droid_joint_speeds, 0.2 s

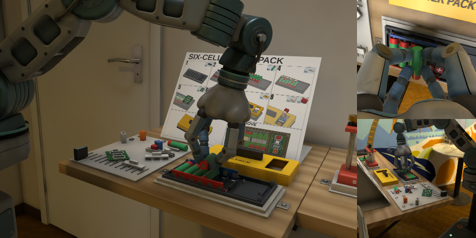R joints 3 74 41 69 -29 81 95, 373 -402 859, 2 23 -97, -80 -58 -16, 24, tips 0 -21 157, 24 0 157, 0 23 157, -22 0 157. Torso joints 492. Base. Camera -248 -485 1095, 94 23 -24, 24 -97 2

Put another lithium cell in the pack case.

[0.61, -0.44, 0.04, 0.09, -0.30, -0.09, 0.59, 0.94, 0.000, 0.000, 0.000, 0.000, 0.000, 0.000, -0.005, 0.000, 0.000, 0.000, 0.000, 0.000, 0.000, 0.000, 0.000, 0.00]
